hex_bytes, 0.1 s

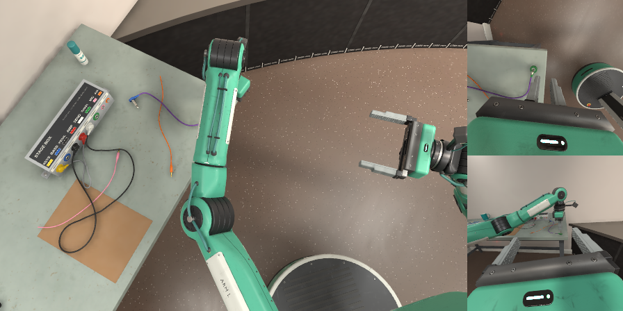R 292 713 267, -95 7 30, 29 -4 95, 110. L -27 883 457, 0 100 0, 82 0 -57, 21. Camera 959, -1 95 31, 100 1 0

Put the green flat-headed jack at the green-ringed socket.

8007FF8028018008000007EE7F784D7E580E81CCF1
